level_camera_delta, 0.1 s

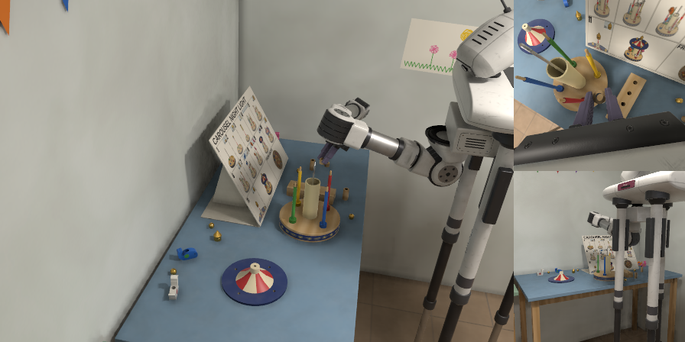R 270 896 1610, -52 82 -22, -40 -1 92, 21. Base. Camera 1912, 1 51 86, 100 -3 0

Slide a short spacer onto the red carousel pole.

R499485456499489500479
